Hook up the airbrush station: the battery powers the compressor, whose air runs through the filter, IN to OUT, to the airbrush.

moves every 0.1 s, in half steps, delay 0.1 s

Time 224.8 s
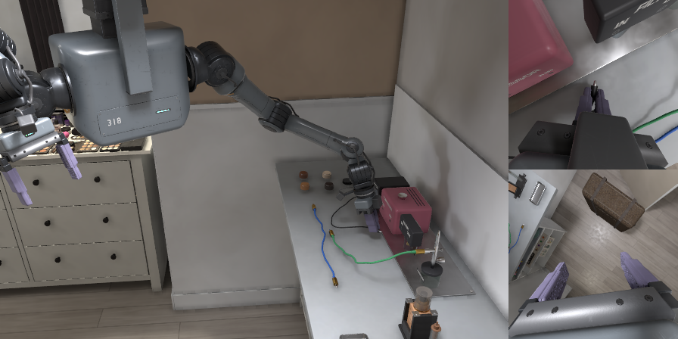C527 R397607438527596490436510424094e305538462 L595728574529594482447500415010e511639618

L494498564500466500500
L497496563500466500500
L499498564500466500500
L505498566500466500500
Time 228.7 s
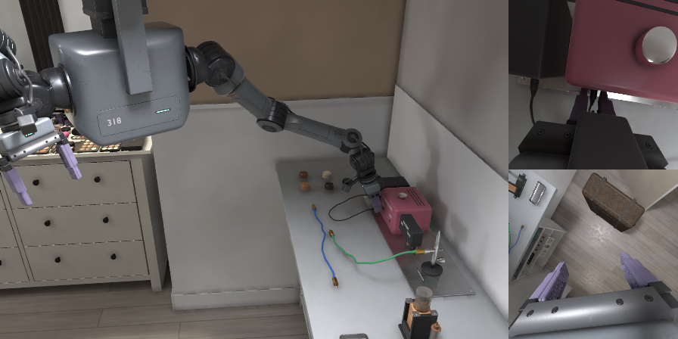C527 R397607438527596490436510424094e305538462 L605727604535594502506500400028e509640619

L479472498500484500500
L473470492500472500500
L466478487500464500500
L466484483499464502500
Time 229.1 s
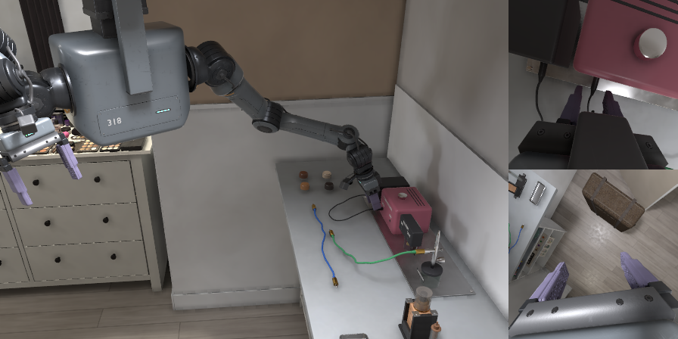C527 R397607438527596490436510424094e305538462 L600721602534594508522500402039e502643620

L465490480499464502500e476524484
L466492478500462500500
L464496477500462500500
L463500475500462500500
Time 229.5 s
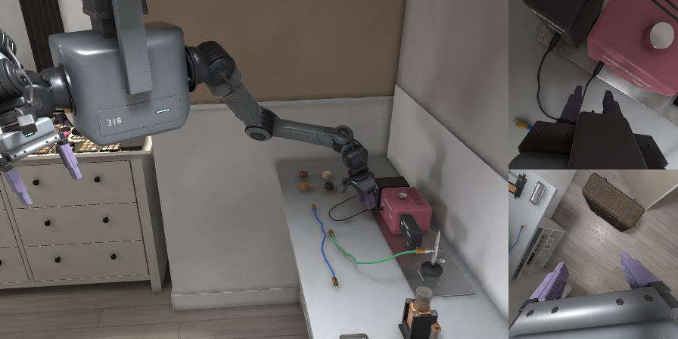C527 R397607438527596490436510424094e305538462 L592719598530594516549500413039e496650615

L464502476500462500500
L464502476500464500500
L465502474500464500500
L463504473500462500500
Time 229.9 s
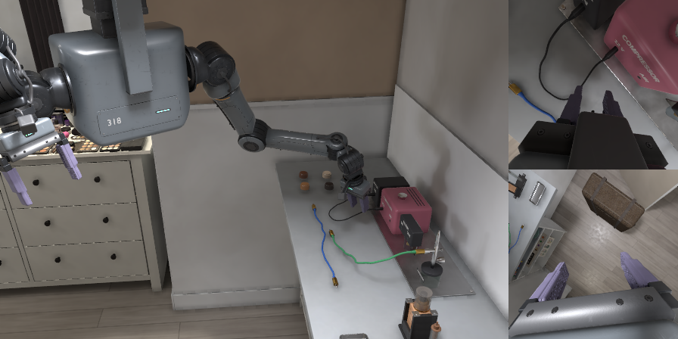C527 R397607438527596490436510424094e305538462 L584719593525594524572499430039e491656608

L463506473502462501500
L464506476502464501500
L465506474500464500500
L463508473500462500500
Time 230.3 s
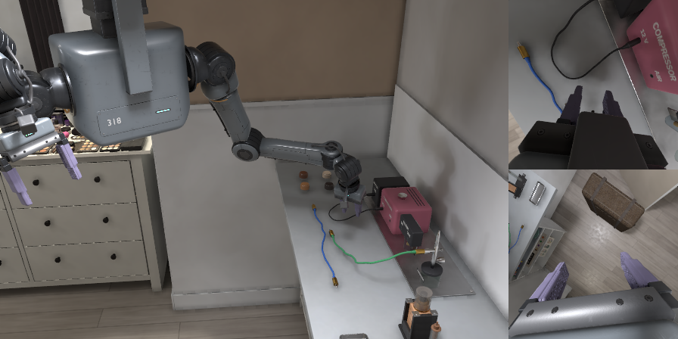C527 R397607438527596490436510424094e305538462 L576720587516594530589500454039e486660601

L463510475500462500500
L464510476500464500500
L464512476500464500500
L466514476500462500500
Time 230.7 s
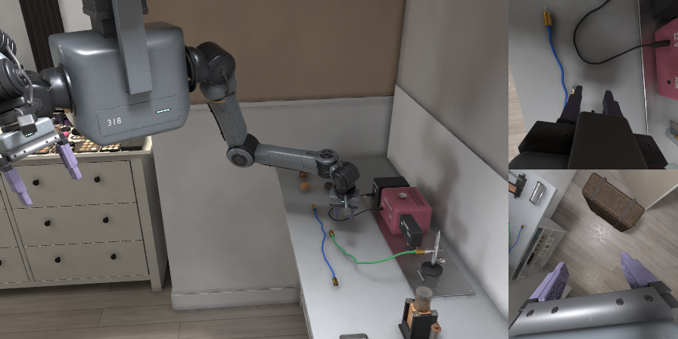C527 R397607438527596490436510424094e305538462 L568722581507594534598499481039e483662596

L466518476500462500500
L468522477500464500500
L474520484500472500500
hold
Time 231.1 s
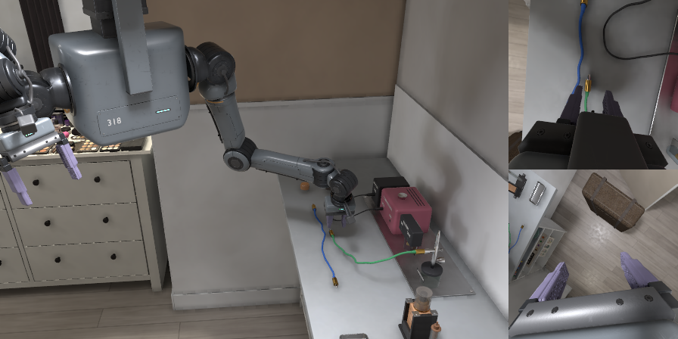C527 R397607438527596490436510424094e305538462 L561727576497594534600499509039e481664593

L498502499
L502500501500500500500
hold
L501506503499500502486
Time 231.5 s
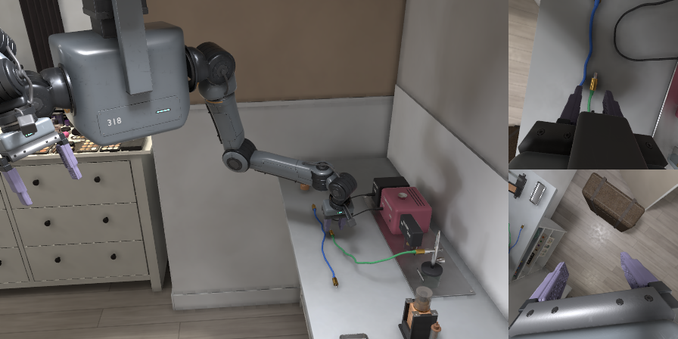C527 R397607438527596490436510424094e305538462 L560727575496594534599499512039e481664592

L502518505499502502500
L502526505500504500500
L502530507500504500500
L502532507500504500500
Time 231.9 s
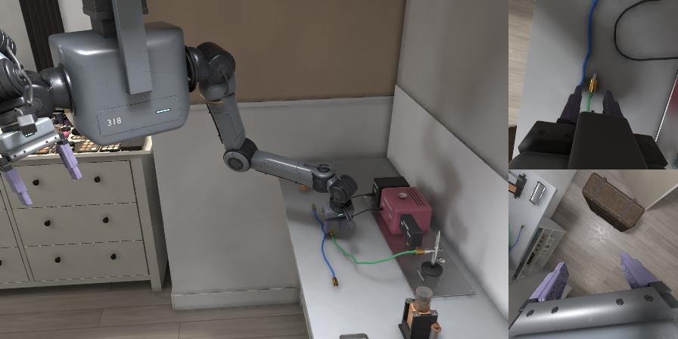C527 R397607438527596490436510424094e305538462 L560732576496594534599500511031e482663593

L503530508500504500500
L502522505500504500500
hold
L500502500
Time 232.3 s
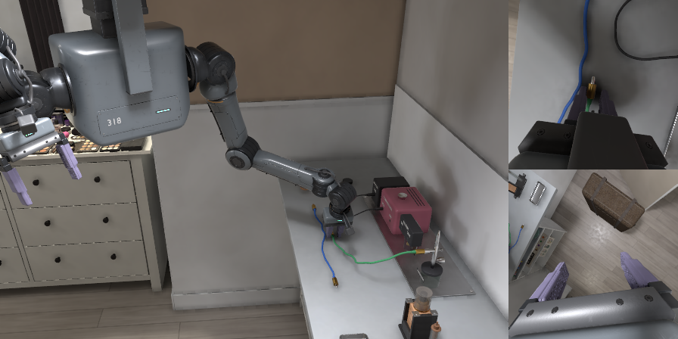C527 R397607438527596490436510424094e305538462 L561737578497594534600500508025e483662595

L500502500500500500474
hold
hold
hold
hold
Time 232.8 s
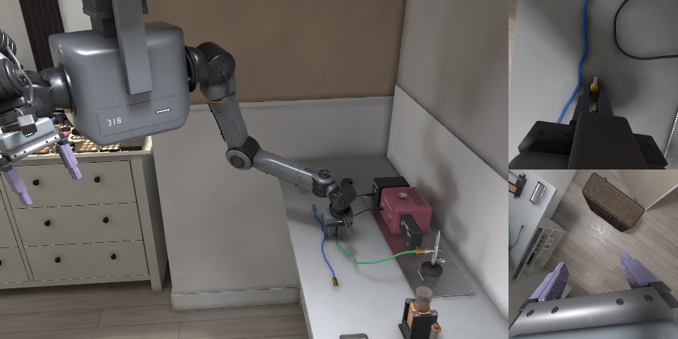C527 R397607438527596490436510424094e305538462 L561737578497594534600500508013e484662595

hold
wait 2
L504486495500512500500
L510468491500524500500
L518460488500530500500
